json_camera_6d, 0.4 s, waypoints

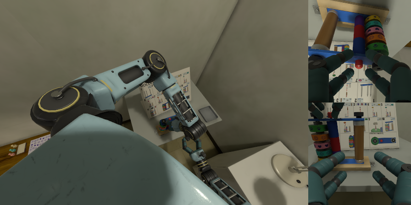R 225 238 676, -35 -77 54, 94 -29 18, 46, tips 19 -31 131, 19 31 131, -19 31 131, -19 -31 131. L 111 120 637, -26 4 96, -87 42 -26, 18, tips 19 17 131, 19 -18 131, -19 -17 131, -19 17 131. Base. Head 39 58. Camera 786, 0 -53 -85
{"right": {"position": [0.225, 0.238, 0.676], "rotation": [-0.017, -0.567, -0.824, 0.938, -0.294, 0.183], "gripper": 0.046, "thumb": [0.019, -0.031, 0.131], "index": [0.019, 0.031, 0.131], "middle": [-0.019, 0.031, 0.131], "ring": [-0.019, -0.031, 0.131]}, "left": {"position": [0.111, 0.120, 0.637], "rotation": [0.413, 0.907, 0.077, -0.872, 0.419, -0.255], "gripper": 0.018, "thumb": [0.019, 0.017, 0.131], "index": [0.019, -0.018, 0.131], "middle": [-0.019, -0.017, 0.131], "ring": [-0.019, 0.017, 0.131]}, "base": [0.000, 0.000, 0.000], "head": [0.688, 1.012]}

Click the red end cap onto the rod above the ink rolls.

{"right": {"position": [0.225, 0.237, 0.676], "rotation": [-0.019, -0.568, -0.823, 0.938, -0.295, 0.182], "gripper": 0.047, "thumb": [0.019, -0.031, 0.131], "index": [0.019, 0.031, 0.131], "middle": [-0.019, 0.031, 0.131], "ring": [-0.019, -0.031, 0.131]}, "left": {"position": [0.115, 0.110, 0.630], "rotation": [0.668, 0.742, -0.059, -0.708, 0.609, -0.358], "gripper": 0.002, "thumb": [0.019, 0.008, 0.131], "index": [0.019, -0.009, 0.131], "middle": [-0.019, -0.009, 0.131], "ring": [-0.019, 0.011, 0.131]}, "base": [0.000, 0.000, 0.000], "head": [0.685, 1.012]}
